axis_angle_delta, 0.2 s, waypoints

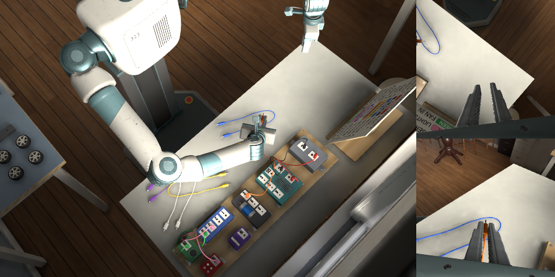R 479 196 55, -42 64 -64, 84 55 0, 11. L 425 477 213, 0 0 -100, -70 71 0, 21. Base. Camera 937 -375 1589, -33 21 -92, 68 73 -7

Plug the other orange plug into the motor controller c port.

right position: 2.5 -3.4 4.5; rotation: -0.83 -0.55 0.12 14.3; gripper: 0.0
left position: 0.0 0.0 0.0
base: 0.0 0.0 0.0
